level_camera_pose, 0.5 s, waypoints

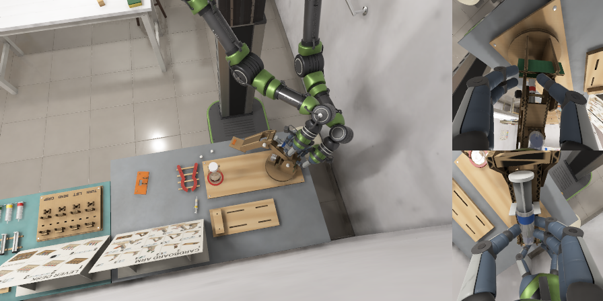R 252 1036 426, -28 95 12, 39 0 92, 16, tips 0 -18 145, 12 16 146, -12 15 146. L 333 1144 412, -39 91 16, -40 -1 -92, 29, tips 0 24 146, 12 -23 146, -12 -23 146. Base. Camera 2096, -1 93 37, 100 1 0
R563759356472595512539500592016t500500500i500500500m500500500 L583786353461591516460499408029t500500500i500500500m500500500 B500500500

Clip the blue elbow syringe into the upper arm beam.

R562761357472595512539500592001t500518493i500483493m500482493 L583787353461591517460500408033t500503500
